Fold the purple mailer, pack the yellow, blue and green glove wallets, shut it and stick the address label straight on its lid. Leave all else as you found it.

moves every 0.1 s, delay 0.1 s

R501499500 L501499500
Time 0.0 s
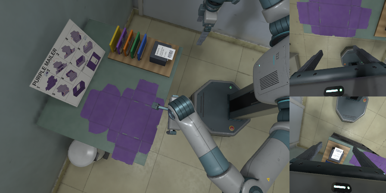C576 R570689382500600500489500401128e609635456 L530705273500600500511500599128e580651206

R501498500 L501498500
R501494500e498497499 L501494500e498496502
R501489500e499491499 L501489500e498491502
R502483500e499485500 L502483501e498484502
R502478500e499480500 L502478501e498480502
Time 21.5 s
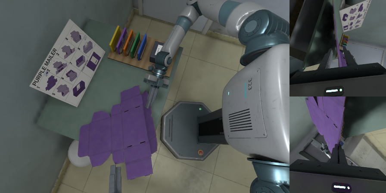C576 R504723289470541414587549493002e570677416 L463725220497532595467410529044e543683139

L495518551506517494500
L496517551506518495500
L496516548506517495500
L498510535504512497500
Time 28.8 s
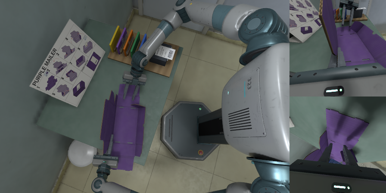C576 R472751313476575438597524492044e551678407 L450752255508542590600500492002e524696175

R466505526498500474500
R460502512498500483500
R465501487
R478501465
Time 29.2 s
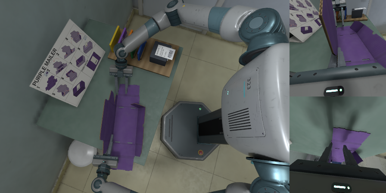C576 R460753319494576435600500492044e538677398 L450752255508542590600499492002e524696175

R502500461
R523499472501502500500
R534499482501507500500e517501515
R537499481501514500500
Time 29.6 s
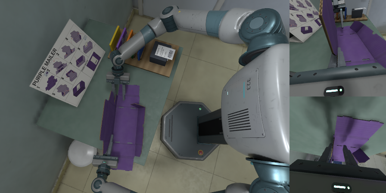C576 R463753308493577436599500489044e537679396 L450752254509542590600499491002e523696175

R531499471500521500500
R522499462499526500500
R510499457499529500500
R499498455499530500500
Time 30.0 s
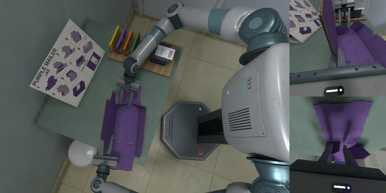C576 R470753298476577441593500463044e544683398 L450752254510542590599499490002e523695175

R488499457499527500500
R478499462499523500500
R478498473500516501500
hold
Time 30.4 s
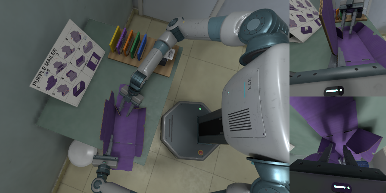C576 R465753285461577449579500439044e545694385 L450751254508542590600499492002e523696175

R494499495
R499500500500501500500
hold
hold
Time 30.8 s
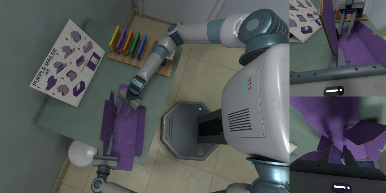C576 R463753283459577451577500436044e544695383 L450752254508543590600499492002e524696175

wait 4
L502498500
hold
hold
hold
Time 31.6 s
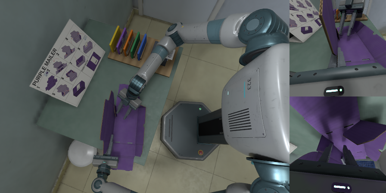C576 R463753283459577451577500436044e544695383 L450752254507542590600500492002e524696175

hold
R514497520502494501500
R525495540505488503500
R528489560513483506500
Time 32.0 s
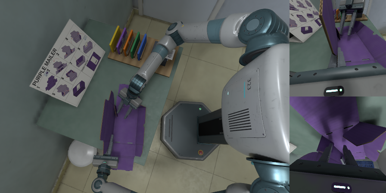C576 R466753288461577450580502440044e546693388 L450752254508542590600499492002e524696175

R524485566520481510500
R522482561529478514500
R527482551537474518500
R534481539544470522500
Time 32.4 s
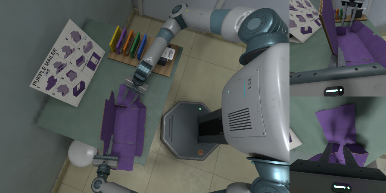C576 R475748309460585465590528466044e549681403 L450751255508542590600499491002e524696175

R539481531549467524500
R541484527551466526500
R540488524552466526500 L501499500
R538498521552466527500
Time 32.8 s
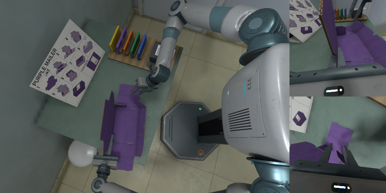C576 R489743318444583496580555526044e547680403 L450751254508542590600499492002e524696175

R535507518552465527500 L501498500501500500500
R533515516552465527500e503521481 L499491499503500496500
R529520515552465526500e502518482 L498483498506500492500
R514530512552466526500e505519483 L496478498508501488500
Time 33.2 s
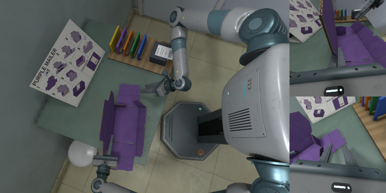C576 R500747324420559513542538582044e548686397 L450750254509540591600495492002e522695175

R496537509549468525500e506518484 L496477498508501488500
R473531505535477519500 L497483499506501491500
R455517503519487512500 L499490499
R443504503
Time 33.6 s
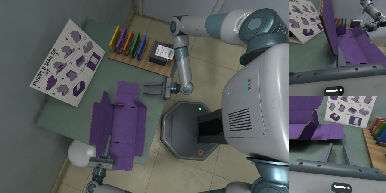C576 R494758327406533508509501600044e548691392 L448744254515532593598484490002e518692178

R441499501501499504500e476488493
R457491490500500507500 L503503500499500504500
R475483477500500511500 L504508501497500507500
R489477466500500513500 L507514502495501509500
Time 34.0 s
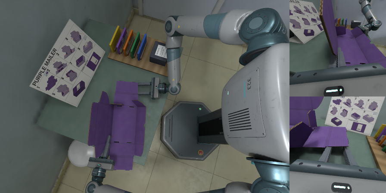C576 R478756325404526508508499600043e542689389 L447745253511534593599487493002e520693177

R492476459500500514500 L510515505495503509500
R491478455500501513500e489518459 L511515509496503508500
R489482458501501512500e487516458 L511514509499504507500
R478485471506501509500 L510510506501505504500
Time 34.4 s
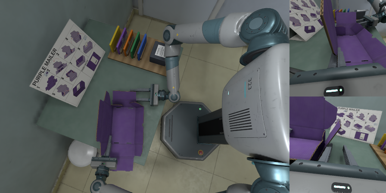C576 R475749312401511507507500600044e538695378 L450750254507542591600498493002e524695174

R468485487511501507500
R463478499519500506500 L501501502
R465471502524500506500
R471462502529500506500
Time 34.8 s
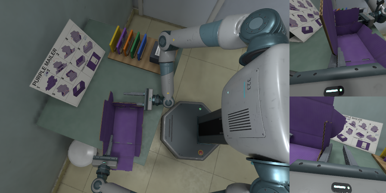C576 R464743309400502508507482598044e532692373 L449751254507542590600500492002e524696175

R478459499530501506500e483484501
R486466487523501504500e488492494
R493479474513501501500
R496494465501501498500
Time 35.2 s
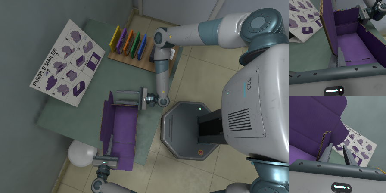C576 R458732306400496507508456589044e527688372 L450751254508541591600499492002e523696175

R497506463492501496500
R496517467482503494500
R496523473475504491500
R498530486472506486500
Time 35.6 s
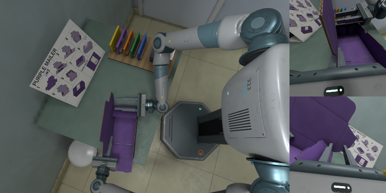C576 R456736296400503507505468594044e527692365 L449752254508543590600500492002e524695175

R499531496472506483500e508508498
R500532501476506479500e504501506
R501533503481505475500
R503531505487504470500
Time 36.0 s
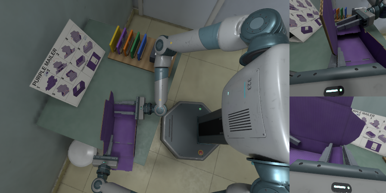C576 R456746295404527508507495600044e529693366 L450752254507543590600499492002e524696175

R504527508493503467500
R504523510496502465500
R505520510498501466500
R504512508498500476500
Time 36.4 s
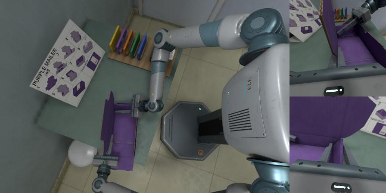C576 R456755297421561507508500600044e526688372 L450752254507543590600500492002e524696175

R503506504499500487500
R503502502
hold
hold
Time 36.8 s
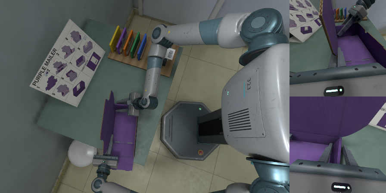C576 R457756298428569506508500600044e524685373 L450752255508543590600499491002e524696175

hold
R501500501500500500460
R501500501500500500460
R501500504501500500469
hold
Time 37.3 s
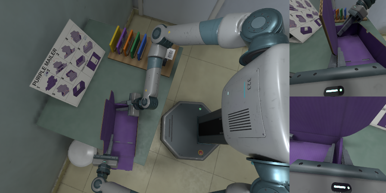C576 R457756299428569505509501600009e525685374 L450752254508543590600499492002e523696175

R501500499
hold
hold
hold
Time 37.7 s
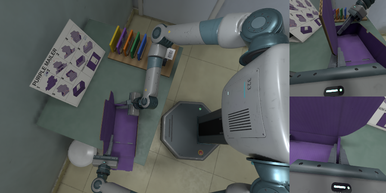C576 R457756299428570506509500600008e524685374 L450752254508543590600499491002e524696175

L501498501501500501540
L501498501501500501540
L501499501500500501527
hold
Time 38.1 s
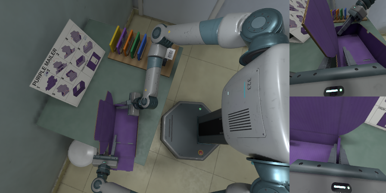C576 R457756298429570506508500600008e524685374 L450751254508542590600500491044e524696175

L502500489494499501500
L504501467484499501500
L505502448473499501500
L506504439465500502500
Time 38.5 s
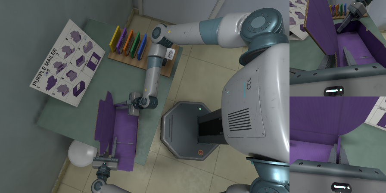C576 R457756298429570506508500600008e524685374 L450752246506555583600500492044e525693167

L513503448468499502500
L525501468479498501500e514481462
L536500490491494500500
L539499509498488499500
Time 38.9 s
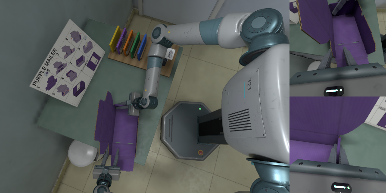C576 R457756298429570505507500600008e524685374 L456753233503577564600500495044e530686152

L535499523500481499500
L528499534500475499500
L517499542500472500500
L506499545501470500500
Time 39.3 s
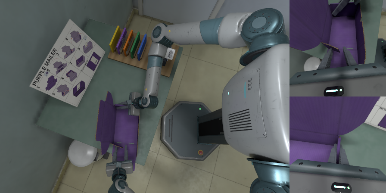C576 R457756298429570505507500600008e524684374 L466753241487577562598500521044e541689147

L494498545501472500500
L483498542501476500500
L481498532501483500500
L486498519
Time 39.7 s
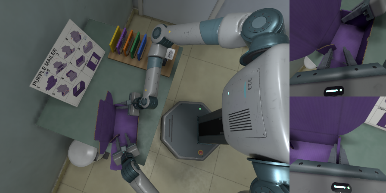C576 R457756298429570506508500600008e524685373 L463753255470577556588500548044e544699157

L500491504501495499500
L516477491502495497500
L524466491506490491500
L521462501511481483500
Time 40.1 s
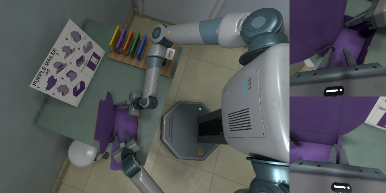C576 R457756298429570506508500600008e524685373 L465747255468577556584495555044e546699156

L513464514516475476500
L507466522518471472500
L504472520516475476500
L503483513510484485500
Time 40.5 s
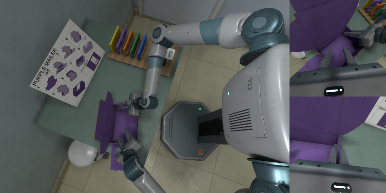C576 R457756298429570506508500600008e524685373 L469736260472575560558463573044e547702161

hold
hold
hold
L501499500
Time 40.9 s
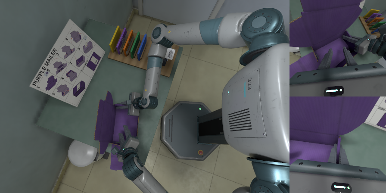C576 R457756298429570506508500600008e524685374 L469734261473574561551457574044e547703162

L500499504501499498460
L495499522506492488460
L488498544511484476468
L483498561514479469500
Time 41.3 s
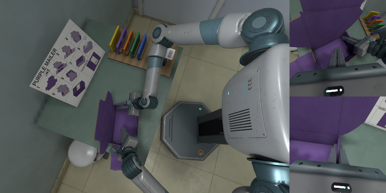C576 R457756298429570506508500600008e524685374 L467734266477574564540447575000e544705169

L482498568514479469500
L485500569510485478500
L489503566506491487500
L493509552
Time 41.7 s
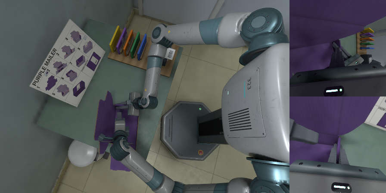C576 R457756298429570506508500600008e524685373 L462735290486571569507431572000e536709191

L496516535
L499521517500499500500
L500520506
L501514500
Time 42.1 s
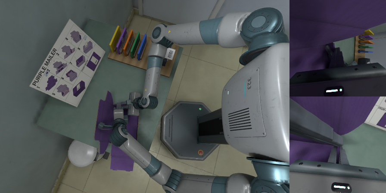C576 R457756298429570506508500600008e524685373 L461741299486571569504431572000e535710199

hold
L501505499
hold
hold
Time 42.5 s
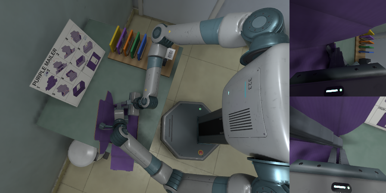C576 R457756299429570506508500600008e524685374 L461741299486570570505430571000e536710199

L501507499
L501510499
L501513499
L501515499
L501515499
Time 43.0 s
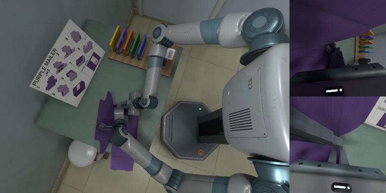C576 R457756299428570506508500600008e524685373 L461742299486570570505429571000e536710199

hold
hold
R501499498500500500510 L501517499
R501500498500500499508 L501518499
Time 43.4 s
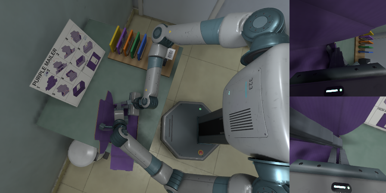C576 R457756299428569506508500600009e524685373 L461742299486569571505429570000e536710199

L501517499
hold
hold
hold
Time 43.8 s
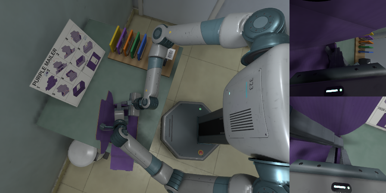C576 R457756298428569506508500600017e524685373 L461743299486569571505429570000e536711199

L501516498
hold
hold
hold
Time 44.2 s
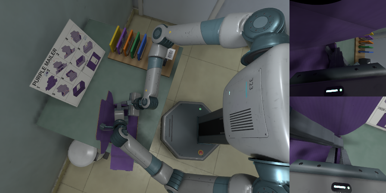C576 R457756298428569506508500600017e524685373 L461743299486569571505429570000e536711199

hold
hold
hold
R499500501
hold
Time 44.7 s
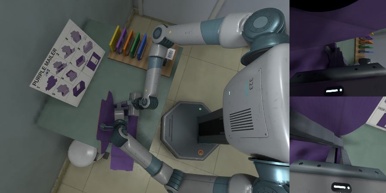C576 R457756298428569506508500600017e524685373 L461743299486569571505429570000e536711199

hold
R499500500500500500483 L501510498
L502502498
L503492496497501498500
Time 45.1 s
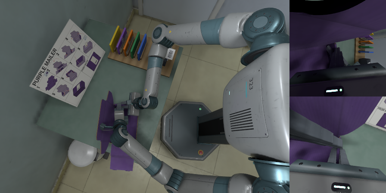C576 R457756299428569506508500600009e524685373 L461743299486569571505429570000e536711199

L505482489498502497500
L511475472500507493500e487490481
L519472452501512489500e487486467
L527481433500512489500
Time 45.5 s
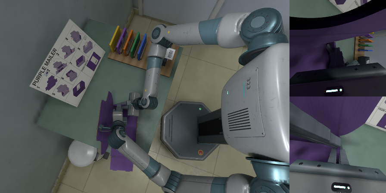C576 R456756298428570506508500600009e524685373 L463737292495571570505430571000e533708194

L534490428501509492500
R501500500 L539496427
L542498427500502498500
L544499428
